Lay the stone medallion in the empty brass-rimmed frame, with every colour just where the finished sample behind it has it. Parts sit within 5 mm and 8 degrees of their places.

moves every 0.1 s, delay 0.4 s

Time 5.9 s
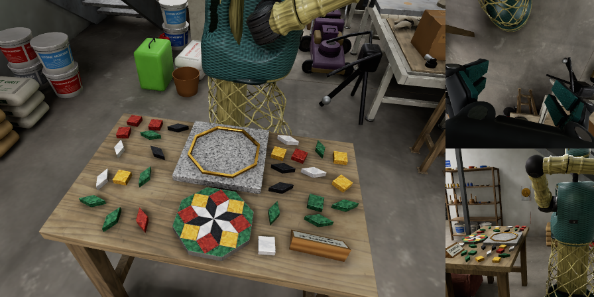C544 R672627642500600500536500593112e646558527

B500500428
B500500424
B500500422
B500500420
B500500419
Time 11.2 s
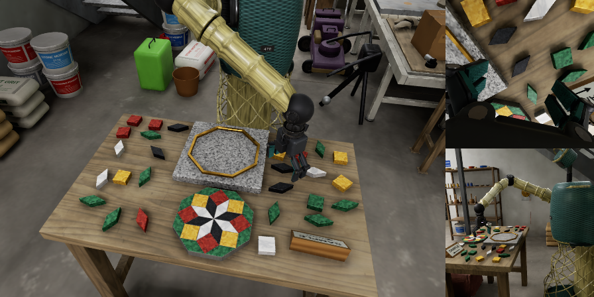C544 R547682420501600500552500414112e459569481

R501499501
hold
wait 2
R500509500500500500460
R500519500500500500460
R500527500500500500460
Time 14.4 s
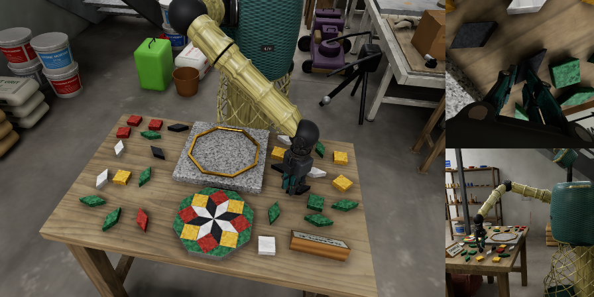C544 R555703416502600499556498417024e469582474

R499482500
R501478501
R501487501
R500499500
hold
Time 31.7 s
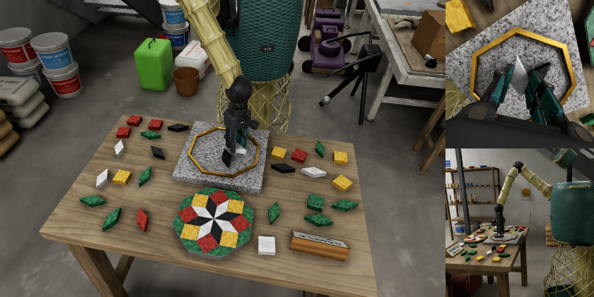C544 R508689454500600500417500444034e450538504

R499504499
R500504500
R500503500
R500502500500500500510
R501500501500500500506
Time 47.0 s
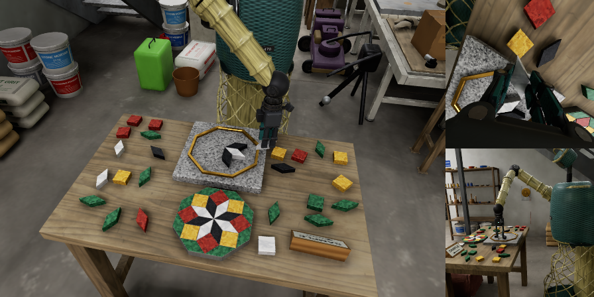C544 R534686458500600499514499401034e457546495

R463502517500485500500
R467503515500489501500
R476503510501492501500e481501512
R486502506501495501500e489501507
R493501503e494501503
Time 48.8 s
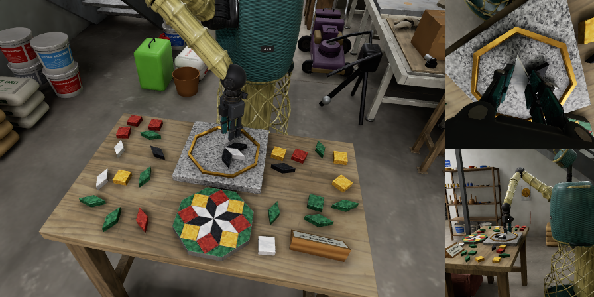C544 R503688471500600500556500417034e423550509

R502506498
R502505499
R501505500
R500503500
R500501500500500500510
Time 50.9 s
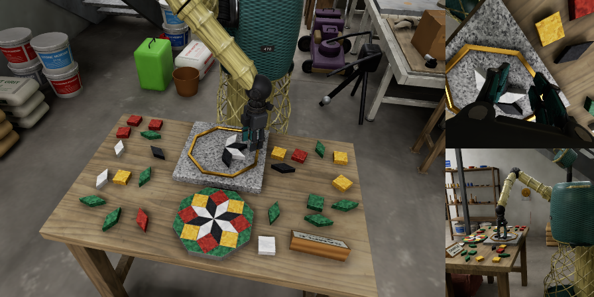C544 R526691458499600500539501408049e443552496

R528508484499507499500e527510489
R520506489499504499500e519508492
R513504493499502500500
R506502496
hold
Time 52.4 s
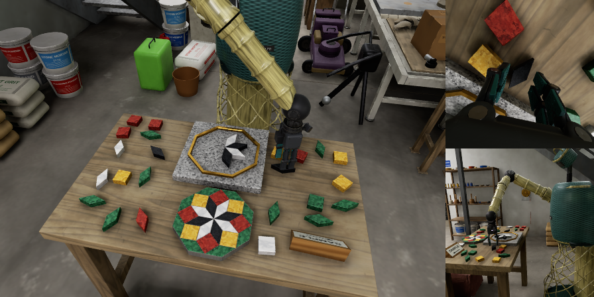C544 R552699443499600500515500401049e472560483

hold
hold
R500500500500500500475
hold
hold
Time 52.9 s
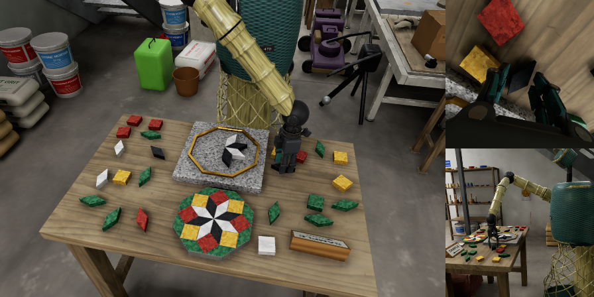C544 R552704443499600500515500401049e474563481

hold
hold
hold
R500490500
R499480501
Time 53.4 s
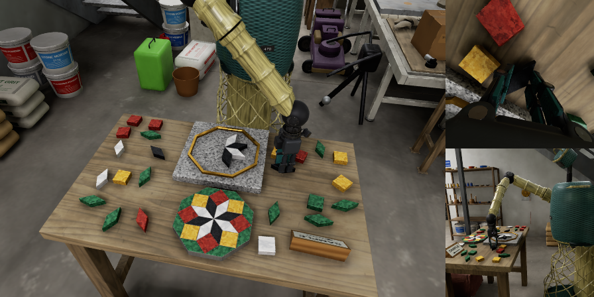C544 R552704443499600500515500401034e474564481

R491471505500503500500e487479513
R482468510500507500500e482473518
R474473514500512500500e477474520
R468481517501516500500e477476521
R467488517501518500500e480479519
R470492515500518500500e484482517
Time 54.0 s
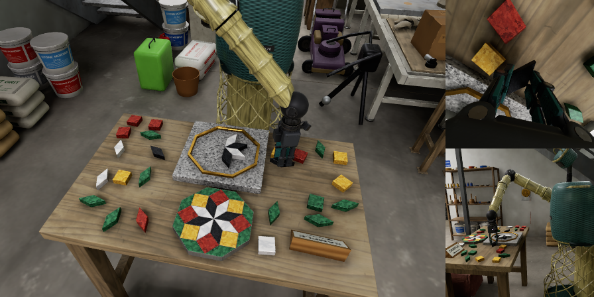C544 R550695444500600499512499401034e471559484

R472495515500518501500e488484516
R472496514501518501500e489485515
R473497514501517500500
R474498514500517500500
R474499514500518501500
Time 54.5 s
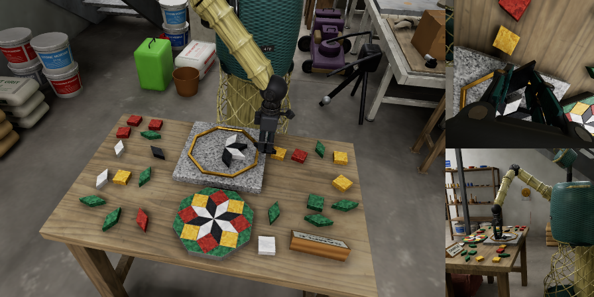C544 R533687453500600499481499402034e459546495

R474500514500518501500
R473500513500517500500e495487515
R472501514500517500500
R471501515501517501500
R471501515501516501500
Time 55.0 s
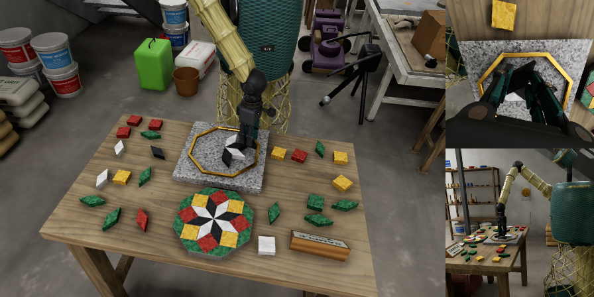C544 R518686460500600500449500414034e453538503

R473503515500514501500
R476503513500512500500
R481502510500508500500
R487501506500505501500
R493501504
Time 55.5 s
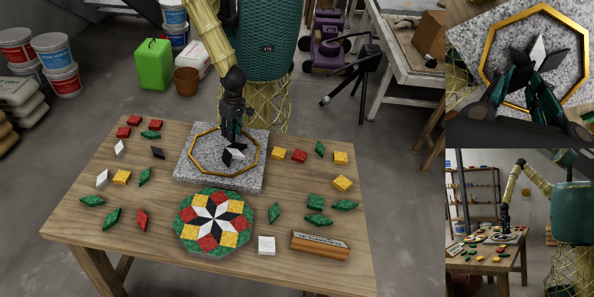C544 R502687468500600500424500435034e449531511

hold
R501500500500500500500
hold
hold
R500499500
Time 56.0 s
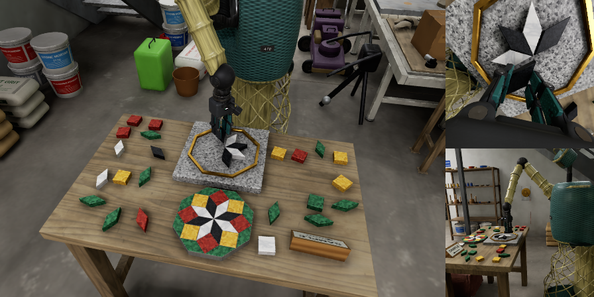C544 R494688472499600500417500444034e447529515

hold
hold
R500503500
R501506500500501500500
R501508500e509502494
R501508500e509502494
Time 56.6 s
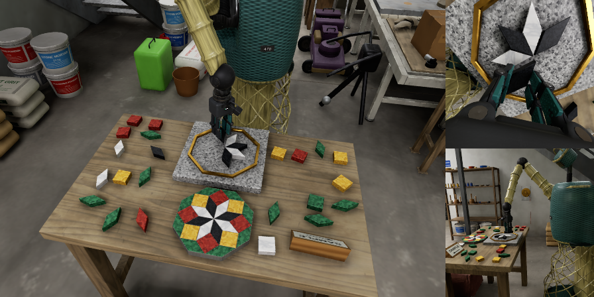C544 R494688472500600500417500444034e446529515

R502506500e507502494
R502505500e506502495
R502505500
R501505500
R500503500
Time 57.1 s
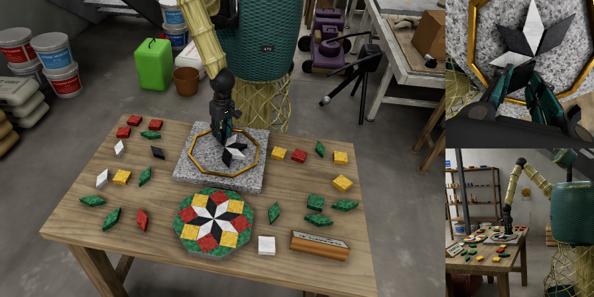C544 R494692472500600500417500445034e449530512

R500502501500500500510
R501500501500500500506
hold
hold
R500500500
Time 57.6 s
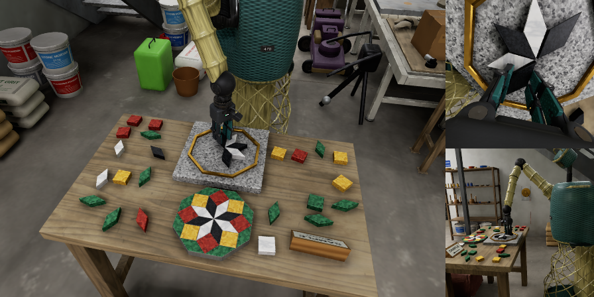C544 R495695472500600500417500444034e452531510

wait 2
R494494500500501500500
R486490500500503500500
R472490499500505500500
R460493499500508500513
R453496498500510500500e469499520
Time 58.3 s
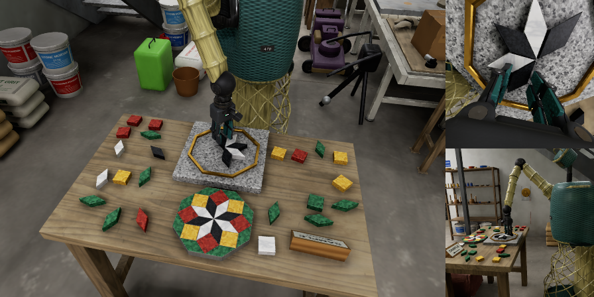C544 R495695472500600500417500444040e452531510

R450498499500512500500
R450498498500513501500
R449499498500514501500
R448501498500515501500e476503517
R448501498500516501500e478503516
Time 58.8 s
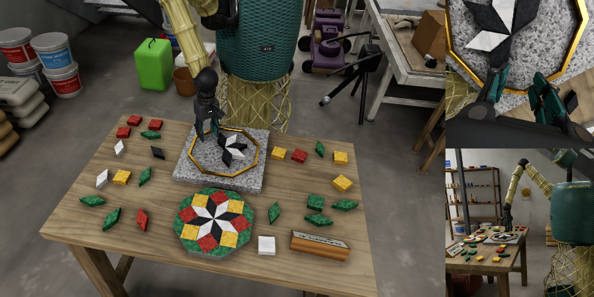C544 R478691471500600500411500455054e437530519

R449501498500516501500e479504515
R449502498500516501500e480505514
R449503498500516501500e480507514
R449503498500515501500e481507513
R449503498500515501500
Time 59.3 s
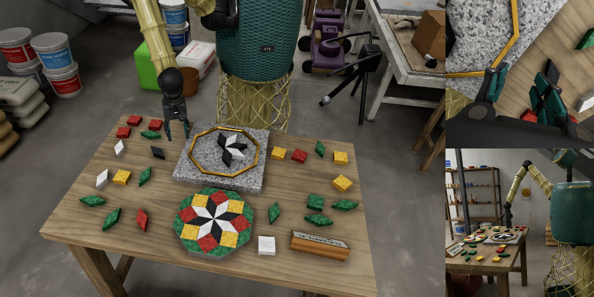C544 R449690470501600500402501481053e420533530

R449503498500514501500
R450505499500513501500
R453506499500511501500e485511507
R460506498500508501500
R468505498500506501500
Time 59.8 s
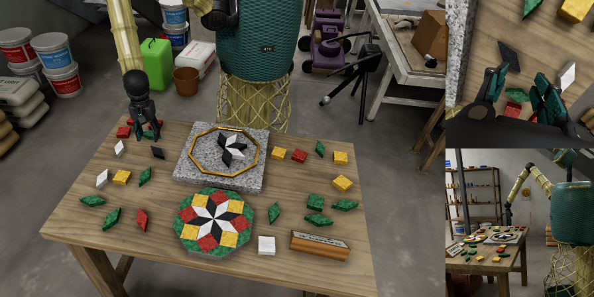C544 R421692469501600500401501511053e407537538

R478504499500505501500
R485503500500503501500
R493501500
hold
R501499500
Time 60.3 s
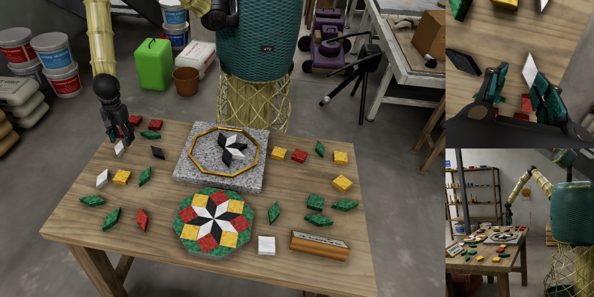C544 R397695468501600500404501529053e397544543

hold
hold
hold
hold
R502499500
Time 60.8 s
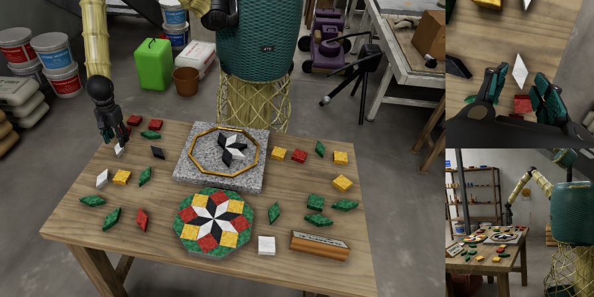C544 R392696468500600500405500532053e395546544

hold
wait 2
R500503499
R500508498500501500500
R501512498
R501513499
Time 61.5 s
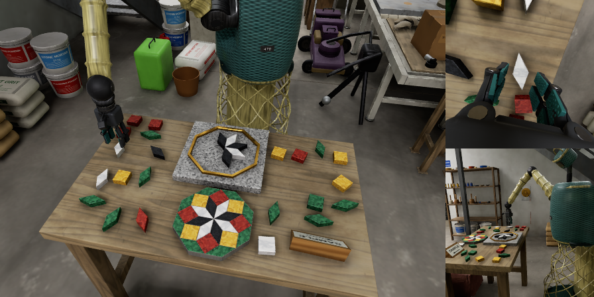C544 R393696468500600500405500532053e395546544

R500511501
R500508501
R501505501
hold
R501500500
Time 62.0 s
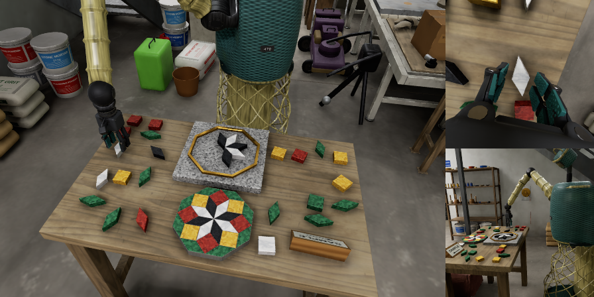C544 R393702467500600501405500533053e395549540

R501499500500500500471
hold
hold
hold
hold
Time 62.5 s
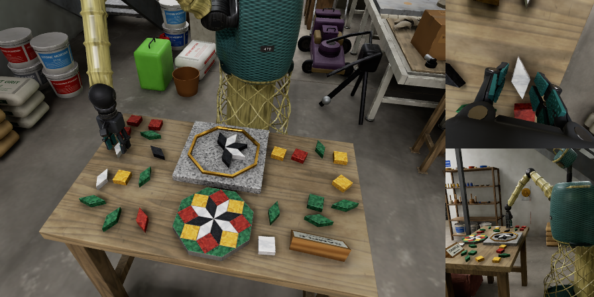C544 R393704467500600500405500533053e394550539

hold
R504490500e506492501
R511481500500498500500
R525475500500495501500
R538475500500492501500
R547478500500489500500
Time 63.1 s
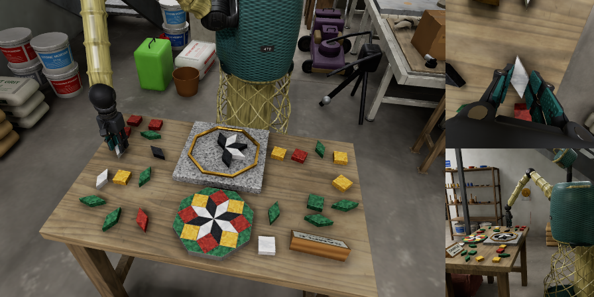C544 R393703467500600501405500533034e394550539

R552483500501487499500e518484496
R553487500500485499500
R554491499500483499500
R555493499500482499500
R555494499500482500500e520492486
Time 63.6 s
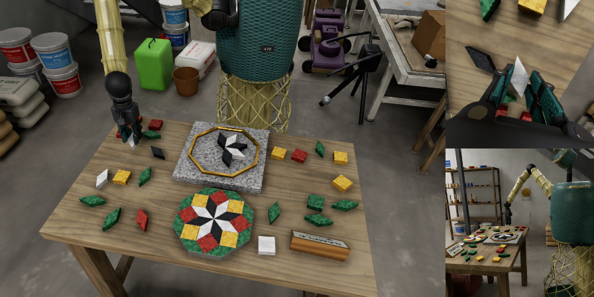C544 R411692467499600500402499519034e403540540

R555495499500482500500e522493484
R556496499500481499500e521496484
R556498500501482499500e521497482
R554499500500483499500e522498481
R554500499500484499500e524499481
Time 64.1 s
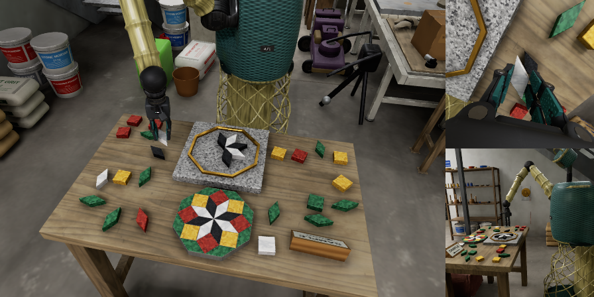C544 R441687467499600500401499486034e414533534

R553500499500485499500e525500480
R546501499500488499500e523501482
R538502499500492499500
R527503500500495499500
R517501500500497499500
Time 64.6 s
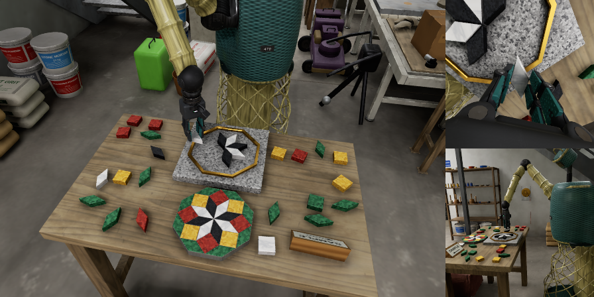C544 R471687467499600500411499455034e429531523

R509500500500498499500
R503500500
hold
hold
hold
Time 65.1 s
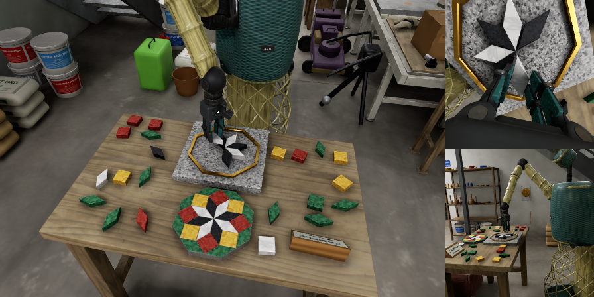C544 R487688467499600500417500444034e440531516

R500503500
R500507500500501500500
R500509499
R501509500
R502507501
R502506502
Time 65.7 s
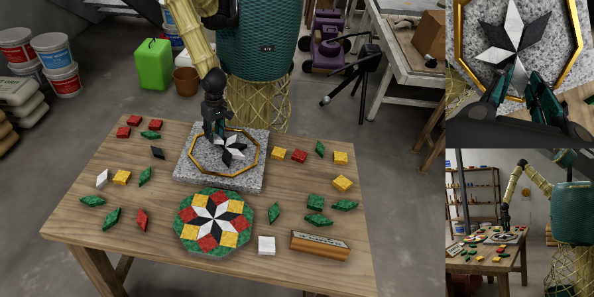C544 R487689467500600500417500444034e440532515

R501505501
R501505500
R500503500
R500501500500500500510
R500500501500500500506
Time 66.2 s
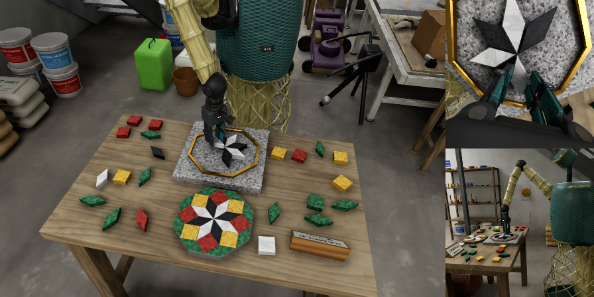C544 R488694467500600500417500444034e442534512

hold
hold
hold
hold
R495494499
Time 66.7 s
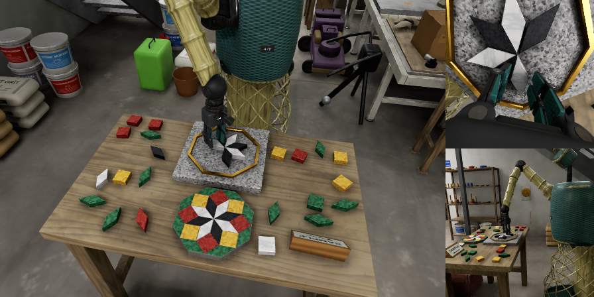C544 R488695467500600500417500444040e443535510

R487488499500501500500e487495513
R473489498500502500500e478496517
R461493497500503500513
R453497496500505500500
R450500496500505500500
R449502496500505501500e469507518
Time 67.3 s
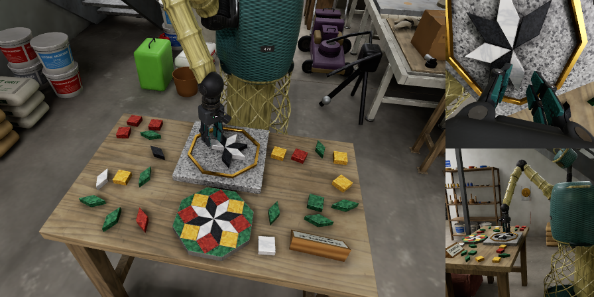C544 R484692466500600500416500445040e440533513

R450503496500506501500e473507516
R451505496500506501500e473509514
R453507496500505501500e475511513
R459508497500504501500e480511510
R468507498e485509507
